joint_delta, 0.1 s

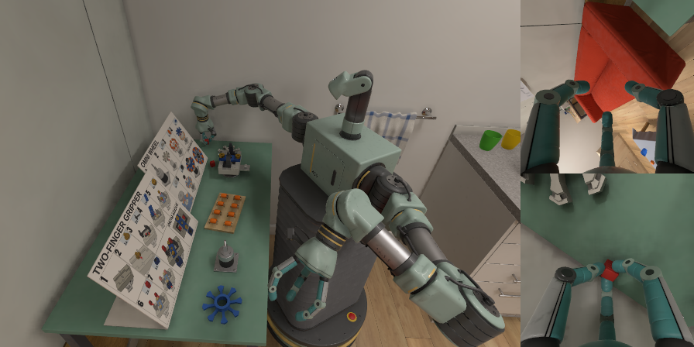R joints 87 90 -103 65 -123 93 149, 276 -765 827, -12 -17 -98, 94 -33 -6, 14, tips 0 -12 145, 16 8 146, -13 7 146. L joints 99 67 -68 138 -157 129 -128, 458 341 1100, 68 20 -70, -55 -50 -67, 59, tips 0 38 146, 32 -19 147, -32 -19 147. Torso joints 311. Base. Camera 677 596 1711, -37 -69 -62, -89 46 3

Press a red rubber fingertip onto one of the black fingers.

R533512541530428589451486t500509496i485492492m515492491 L500501500500500499500501t500500500i500500500m500500500 B500500500
